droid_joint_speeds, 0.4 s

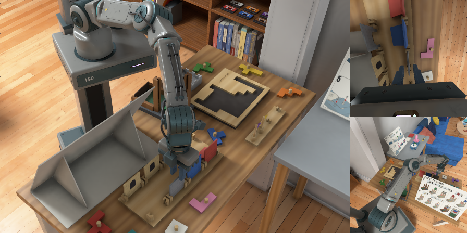R joints -21 65 -43 58 41 70 49, 734 29 111, 1 -1 -100, 91 41 0, 24. Torso joints 542. Base. Camera 1383 -311 1079, -63 32 -71, 44 90 1

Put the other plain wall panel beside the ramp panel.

[0.01, 0.05, 0.03, 0.02, 0.01, -0.07, -0.01, 0.78, 0.000, 0.000, 0.000, 0.000]
